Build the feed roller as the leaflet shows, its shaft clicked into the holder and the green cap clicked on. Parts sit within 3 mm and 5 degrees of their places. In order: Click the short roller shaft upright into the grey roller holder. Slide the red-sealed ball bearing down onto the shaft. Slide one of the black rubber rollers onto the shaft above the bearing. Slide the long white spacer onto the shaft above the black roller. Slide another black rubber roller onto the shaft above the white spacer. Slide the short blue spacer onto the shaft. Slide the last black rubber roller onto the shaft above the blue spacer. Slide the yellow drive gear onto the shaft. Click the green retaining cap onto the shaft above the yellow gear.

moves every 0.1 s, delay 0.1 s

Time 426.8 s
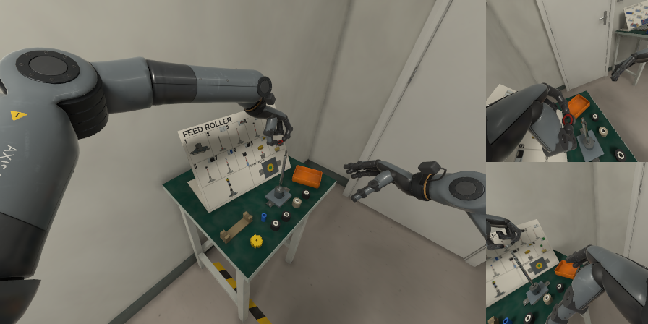C539 R575597345428566520527500596096t517487622i529606623m506607625r482607621e613596229 L525584378522594472431495428010t518473608i525437608m506456567r487459559e437522310 E507539

hold
L502500498500500501500
L505500495501500503500
L509501491502500504500
L511501488503500505500
L509501490502500505500
L506501493501500504500
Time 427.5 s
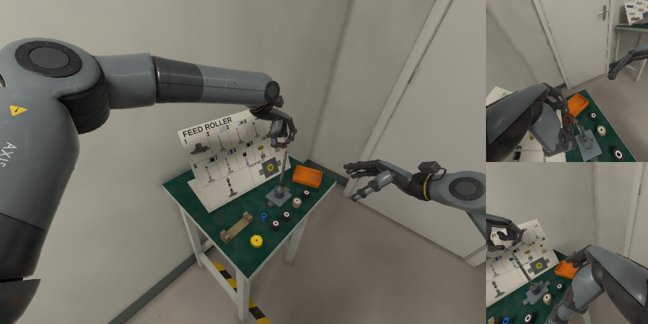C539 R575597345428566520527500596096t517487622i529606623m506607625r482607621e613596229 L528584374517595475432493427010t518473608i525437608m506456567r487459559e440519309 E507539

L503504496
L501507499
L500510500
L499513500
L500517499e503503501
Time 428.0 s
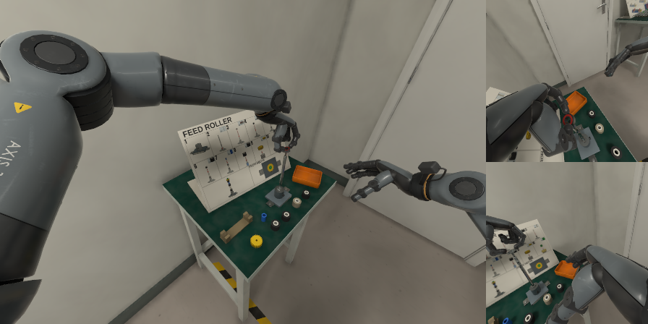C539 R575597345428566520527500596096t517487622i529606623m506607625r482607621e613596229 L530586373513596475432491427010t518473608i525437608m506456567r487459559e442518309 E507539

L500521499
L500527500
L499535501
L499540501t500497499i500503500m500500501r500500501
L499543500e508517506
